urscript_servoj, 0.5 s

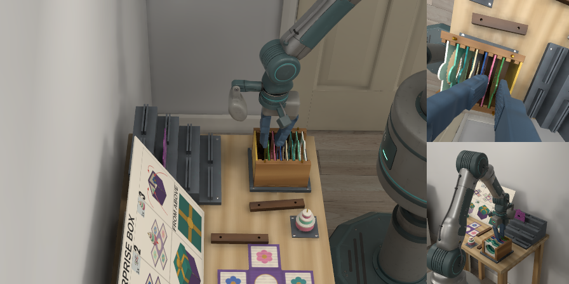R joints -19 27 114 -1 37 105, 502 160 912, 3 1 -100, 100 7 3, 18. Torso joints 158. Camera 576 1346 2122, 3 -69 -72, -100 -7 2
servoj([-0.3307, 0.4724, 1.9867, -0.0097, 0.6454, 1.8388])
rq_move(204)
set_torso([0.158])

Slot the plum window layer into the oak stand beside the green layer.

servoj([-0.3286, 0.4444, 1.9526, -0.0091, 0.7061, 1.8353])
